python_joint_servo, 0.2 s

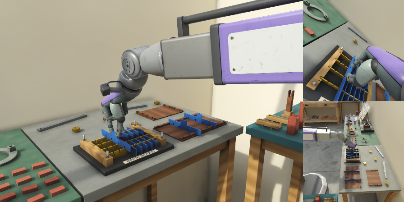R joints -16 82 94 -8 -45 11, 705 186 61, 0 -2 -100, 99 15 0, 4, tips 16 29 122, 16 64 122, 7 32 71, -8 29 64, -17 31 57. Torso joints 697. Base. Camera 70 438 337, 83 -49 -27, -51 -86 -1
arm.servo_j([-0.282, 1.430, 0.094, -0.137, -0.793, 0.190])
arm.gripper.move(0.004)
arm.move_thumb(0.016, 0.029, 0.122)
arm.move_index(0.016, 0.064, 0.122)
arm.move_middle(0.007, 0.032, 0.071)
arm.move_ring(-0.008, 0.029, 0.064)
arm.move_little(-0.017, 0.031, 0.057)
torso.move(0.697)
base.move(0.000, 0.000, 0.000)

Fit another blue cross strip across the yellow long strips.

arm.servo_j([-0.282, 1.419, 0.094, -0.139, -0.782, 0.192])
arm.gripper.move(0.000)
arm.move_thumb(0.017, 0.040, 0.118)
arm.move_index(0.017, 0.056, 0.120)
arm.move_ring(-0.008, 0.029, 0.063)
arm.move_little(-0.017, 0.031, 0.058)
